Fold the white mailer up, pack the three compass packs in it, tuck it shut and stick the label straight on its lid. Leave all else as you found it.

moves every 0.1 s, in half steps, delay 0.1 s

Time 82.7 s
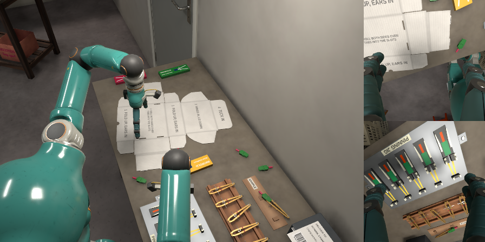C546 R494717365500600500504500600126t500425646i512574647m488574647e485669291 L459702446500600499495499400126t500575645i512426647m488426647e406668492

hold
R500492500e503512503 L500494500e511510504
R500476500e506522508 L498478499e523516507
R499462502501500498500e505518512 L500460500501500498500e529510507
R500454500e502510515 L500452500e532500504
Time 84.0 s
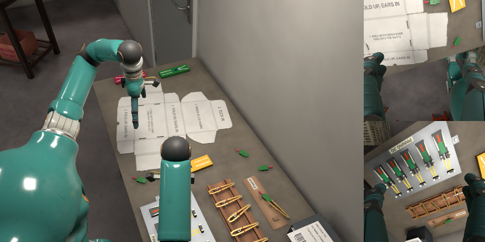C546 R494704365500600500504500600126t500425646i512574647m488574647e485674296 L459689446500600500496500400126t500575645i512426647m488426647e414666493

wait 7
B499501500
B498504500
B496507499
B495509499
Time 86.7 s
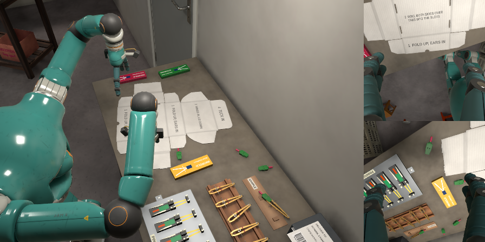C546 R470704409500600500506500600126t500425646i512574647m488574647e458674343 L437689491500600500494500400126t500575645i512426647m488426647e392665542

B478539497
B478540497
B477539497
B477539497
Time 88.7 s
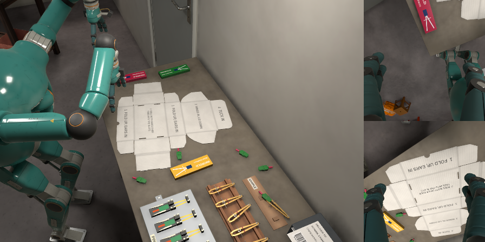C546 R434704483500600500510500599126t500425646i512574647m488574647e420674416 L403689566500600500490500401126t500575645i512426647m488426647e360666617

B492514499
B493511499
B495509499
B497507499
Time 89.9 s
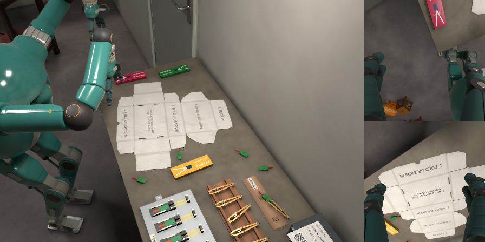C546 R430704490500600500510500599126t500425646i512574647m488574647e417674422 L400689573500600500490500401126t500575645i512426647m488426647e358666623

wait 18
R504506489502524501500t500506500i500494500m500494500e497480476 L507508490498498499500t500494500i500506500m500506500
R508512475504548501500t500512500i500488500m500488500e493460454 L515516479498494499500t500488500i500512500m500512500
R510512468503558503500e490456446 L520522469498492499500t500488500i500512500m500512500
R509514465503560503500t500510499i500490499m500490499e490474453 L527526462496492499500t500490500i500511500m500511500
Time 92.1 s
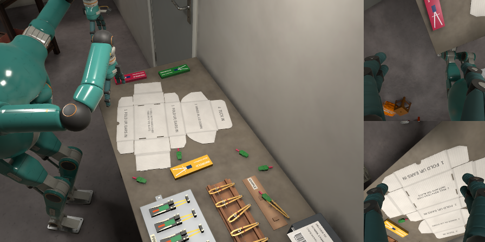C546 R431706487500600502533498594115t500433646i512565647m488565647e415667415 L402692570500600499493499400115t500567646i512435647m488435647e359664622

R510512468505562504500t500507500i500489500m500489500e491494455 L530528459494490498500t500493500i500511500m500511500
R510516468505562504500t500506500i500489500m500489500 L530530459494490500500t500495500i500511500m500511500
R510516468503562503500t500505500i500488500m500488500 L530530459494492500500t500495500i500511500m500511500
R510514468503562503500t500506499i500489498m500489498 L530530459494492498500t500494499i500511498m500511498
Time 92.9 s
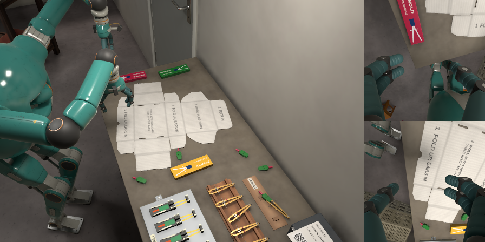C546 R435712471499600509598499521066t500452645i512535636m488535636e411670397 L415705550501600491506490401067t500548645i512465637m488465637e371652615

R510514469502560507500t500509492i500496495m500496495 L530530459494498498500t500491492i500504494m500504494
R510512469502560507500t500509489 L528530458494498498500t500491489
R510514469504562508500t500510490i500500499m500500499 L528530456494498498500t500490490i500499500m500499500
R510514468504562508500t500510498i500496498m500496498 L530530457494498500500t500490497i500504498m500504498
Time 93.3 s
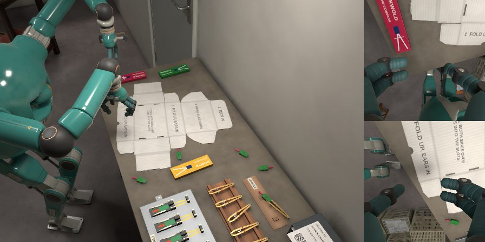C546 R437715465498599512598504480052t500463636i512531632m488531632e408670390 L421711542501599487507487401052t500537636i512468631m488468631e378647608

R508514467503562509500t500497503i500500499m500500499 L530530457494498500500t500502502i500501499m500501499
R508514469503562509500t500499499 L528530458494498498500t500501499
R510514469501560509500t500502496i500498499m500498499 L528530458494496498500t500498497i500503499m500503499
R510512469501560511500t500510495i500493498m500493498 L527532460494496498500t500489493i500507497m500507497
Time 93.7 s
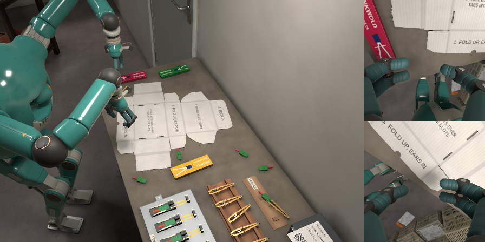C546 R439718458498599515577511438048t500465635i512531631m488531631e404672384 L427718532502599483509483402048t500534634i512470631m488470631e386644600

R510514469503562511500t500502496i500501500m500501500 L524540464494498498500t500499498i500501500m500501500e534504471
R510516469503562511500i500502501m500502501 L520546471t500502498i500497501m500497501e534510473
R508524469503560511500i500504501m500504501 L514552481498500499500
R507536471503558511500 L507556490
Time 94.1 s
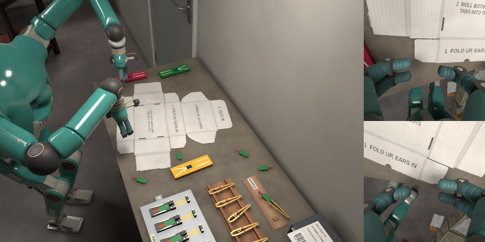C546 R441722452498598519539518410043t500469630i512530630m488530630e401674378 L432727525502598480511480403043t500531630i512471630m488471630e394645594

R507560479501542509500t500499500 L502556494498498499500
R504578489501524504500 L498554499
R502576494499512502500 L499544502
R501560498 L500532500
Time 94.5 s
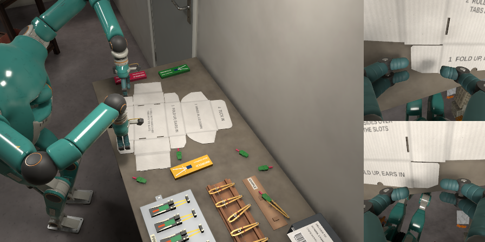C546 R442736448498598521512521403046t500468629i512531631m488531631e399681376 L433739524502598480512480403046t500532629i512469631m488469631e397647591

R500534500 L500518500
hold
L500500500500502500500
hold
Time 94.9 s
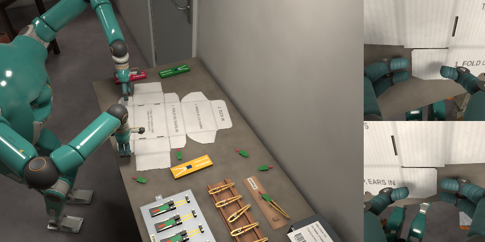C546 R442742447498598520511520403046t500468630i512531631m488531631e399683376 L433742524503598479512479403046t500532629i512469631m488469631e398648590

hold
R503522503 L498520499500498500500
R506540508503498499500 L499538496
R502530513 L501528490
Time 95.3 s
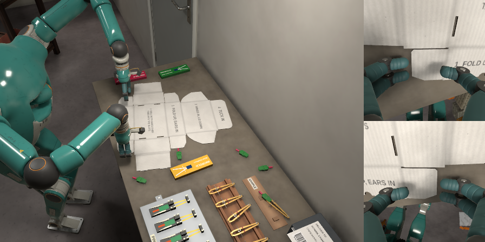C546 R443746448498598521512521403046t500468630i512531631m488531631e399686376 L433747523502598480512479403046t500532629i512469631m488469631e400649588

R498508518 L503508484
R497500522 L502504482498500499500
R499498525 L501500484
R497492524 L502494488
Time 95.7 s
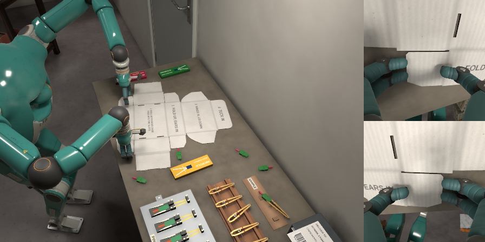C546 R443747451498598520512520403050t500468630i512535631m488535631e401687379 L433747521503598480512480403049t500532629i512466630m488466630e401649586

R495486522i500494500m500494500 L500486494i500504500m500504500
R486486519502500501500i500491499m500491499 L490486497i500506500m500507500e491502514
R474490515i500489498m500490498 L482490497496502499500i500508499m500509499
R465494512502502501500i500488498m500488498 L475492494i500510498m500510498
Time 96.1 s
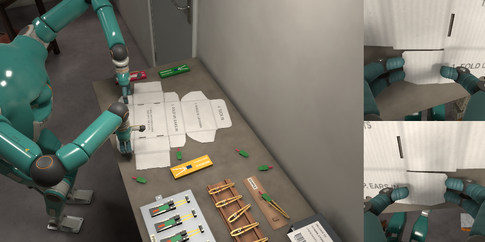C546 R441745453498598520511520403053t500468630i512538632m488538632e401686379 L432745522502598480512480403053t500532629i512463632m488463632e400649589

R462496509i500487497m500488497 L472492489498502499500i500511498m500511498
R462496509i500487497m500487497 L474494488498504499500i500512497m500513497
R468496509504502501500i500486496m500486496 L479494487i500513497m500514497
R479488514i500486496m500486496e499488497 L488484486i500514496m500515496
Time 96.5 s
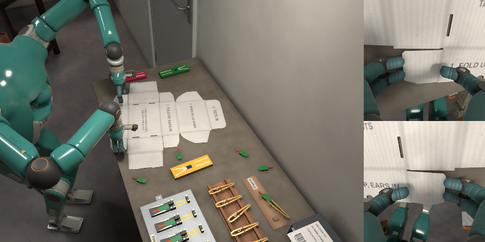C546 R434744453499598520510520402051t500468630i512536632m488536632e399685376 L426744522502598480510480402052t500532629i512463632m488463632e398648590

R490476520i500485496m500486496 L497472482i500515495
R494466527i500485496m500485496 L502464473i500516495m500516495
R495466530i500485496 L503462470i500516495m500517495
R495474517m500486497 L504470480i500516495
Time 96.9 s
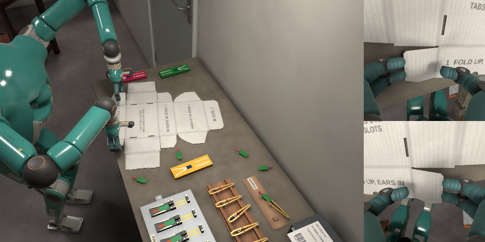C546 R432737455499598520509520402046t500468630i512531630m488531629e400681377 L425738521502598481510481402050t500532629i512466630m488465630e396645590

R498488499i500490498 L501482496i500514497m500515497
R499492489i500496500m500496500 L500492508
R504490493500500500500i500504502m500504502 L499492510i500497502m500499501
R519498514494500498500i500509503m500509503 L499496510i500491503m500491503
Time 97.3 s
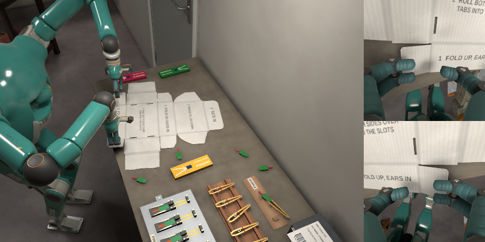C546 R432734455498598521509521403035t500468630i512520627m488520627e399680376 L425734520502598479509479403035t500533629i512480627m488481627e394644592

R535508536490500499500i500510503m500510503 L499504510502500501500i500490503m500489503
R550516553485500500500 L500512513i500492502m500491503
R559518560484500497500m500504501 L500516513504500501500
R556530562482500497500 L498516512504500499500i500498501
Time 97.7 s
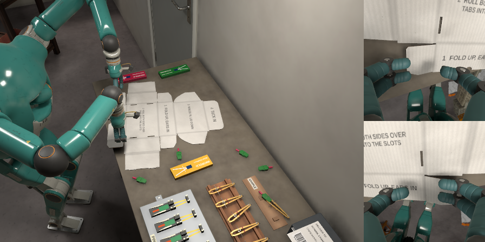C546 R441736463499599513509513401045t500468630i512530630m488530630e409681392 L425736523502598480510480402045t500532629i512470630m488471630e394645593

R550542553484500497500 L498518512504500499500
R532544533 L499518510504500501500
R510540509 L500516506504500501500
R501534498501500498500e500510500 L499514504504500499500
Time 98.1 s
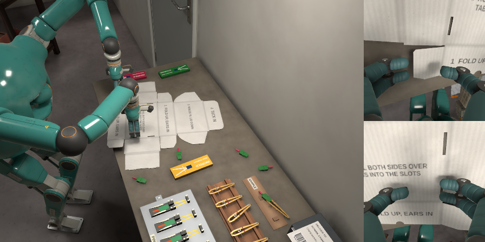C546 R450745472499600504510504401046t500468630i512530630m488531631e414685405 L425740525501599484510484402046t500533629i512469631m488469631e395645592

R498528499 L499512504
R499516502 L499508502502500501500
Ri500501501
L502500501
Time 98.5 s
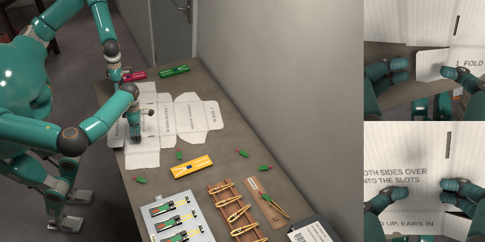C546 R450748472501600503509503401046t500468630i512530629m488531629e414685405 L424742526501599486510486402046t500533629i512469631m488469631e396646591

Ri500501502m500501502
hold
Ri500501503m500501503
hold
Ri500502503
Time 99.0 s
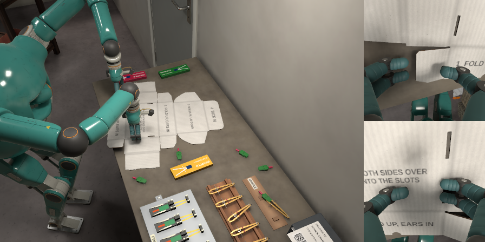C546 R450748472501600503509503400046t500468630i512531630m488531630e414685405 L424742526501599486510486402046t500533629i512469631m488469631e396646591

Rm500501503
hold
Ri500502503m500501503
hold
Rm500501503 L502492501
L502478501
Ri500502503 L502470501
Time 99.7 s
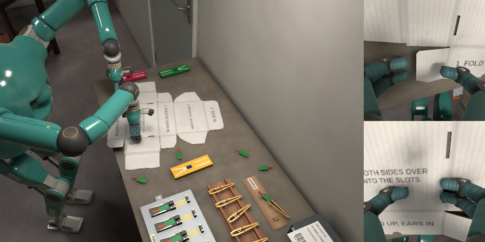C546 R450748472501600503509503400046t500468630i512531630m488531630e414685405 L424740526502599486510486402046t500533629i512469631m488469631e395645592

L503468499
L503476499e493500510
Rm500502503 L502488501
hold
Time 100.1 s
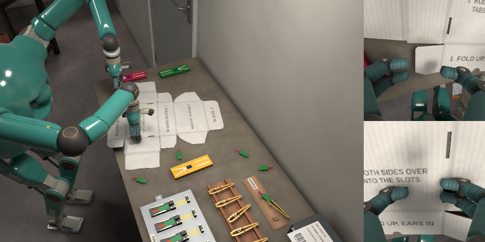C546 R450748472501600503509503400046t500468630i512531631m488531631e414684405 L424734526502599486510486402046t500533629i512469631m488469631e393645594

hold
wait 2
L503500503500498500500
L506498508501498498500
Ri500503502 L508496513503498499500
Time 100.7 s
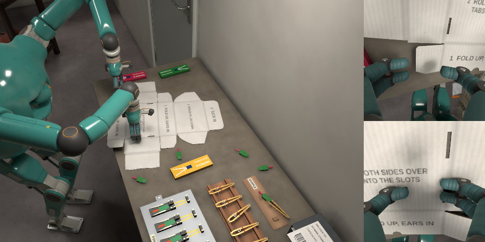C546 R450748472501600503509503400046t500468630i512531631m488531631e414684405 L425734526502599486510486402046t500533629i512469631m488469631e393645594

L509494518503496497500e491492503
L510494522503494497500e486488506
L511490526503494497500e482490509
L513488531504492495500e479490514
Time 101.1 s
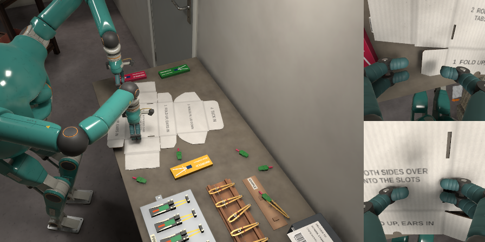C546 R450748472501600503509503400046t500468630i512531631m488531631e414685405 L426733531504599488513487402046t500533629i512469631m488469631e390643596

L514488536504490495500e479490514
L515488540504490495500e476492516
L514486542504490493500e473494519
L512484543504488493500e471496520
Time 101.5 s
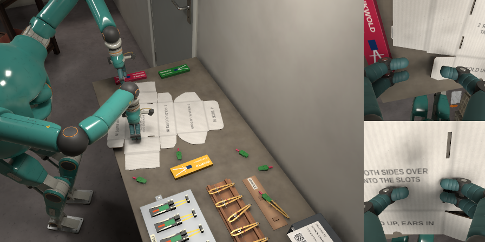C546 R450748472501600503509503400046t500468630i512531631m488531631e414684405 L429730539510599491520489403046t500533629i512469631m488469631e384641600

L511484545504486495500e471496520
L509486545501486496500e470502522
L509488545499486496500e468504523
L505490544499488496500e469510524
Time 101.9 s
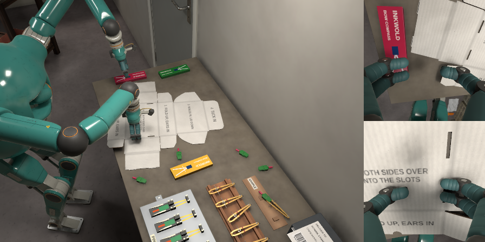C546 R450748472501600503510503400046t500468630i512531631m488531631e414684405 L432726548514599493529489405046t500533629i512469631m488469631e377641606

L505492539499488496500e471512525
L503496537499486497500e474514523
Ri500502502 L501500532496488499500e476520524
L500504525494490498500e478526524
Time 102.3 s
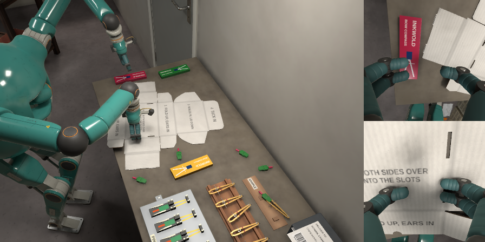C546 R450748472501600503510503400046t500468630i512531631m488531631e414684405 L432725557517598492538486408046t500533629i512469631m488469631e371645612

L498506518494490500500e483528522
L499510510494492500500e487532521
Rm500501502 L499512504491494501500e492534518
L497516497491496503500e497536518
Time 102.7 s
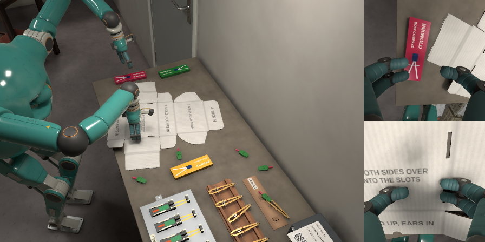C546 R450748472501600503510503400046t500468630i512531631m488531631e414685405 L432727559518598488543481412046t500533629i512469631m488469631e368653616

L497516489491498503500e504540514
L498518480492502504500e510542514
L499520477492504504500e517540507
L500518466492506504500e522538505
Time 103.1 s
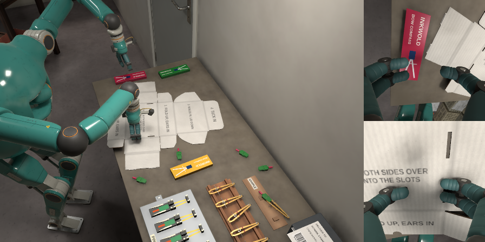C546 R450748472501600503509503400046t500468630i512531631m488531630e414684405 L431730556516597482544476413046t500533629i512469631m488469631e370661619

L499518464494506505500e527534500
L499514462494508505500e528530498
L498512460494510505500e532524493
L496512459496512505500e535520490
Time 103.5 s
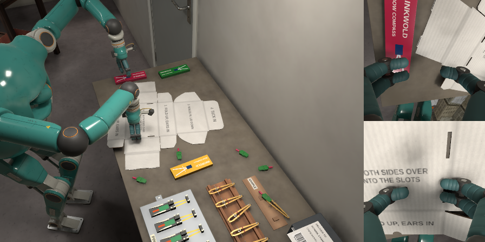C546 R450748472501600503509503400046t500468630i512531631m488531630e414684405 L430733548511597476539474412046t500533629i512469631m488469631e377668618

L496510459499514504500e538520487
L496510459501514503500e538514485
L497508461501512503500e537506482
L497506463503512503500e537506482
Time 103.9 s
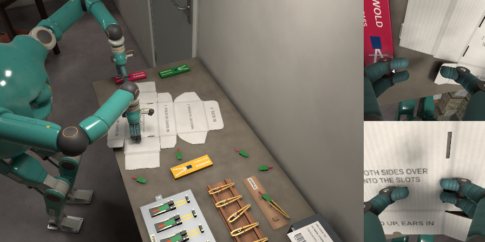C546 R450748472501600503509503400046t500468630i512531631m488531630e414685405 L428735538506597476530475408046t500533629i512469631m488469631e385671615

L496504467503514503500e534502479
L494502471504514501500e533496483
L496502474504512499500e531496482
Re499510496 L497502476506510500500e527494481
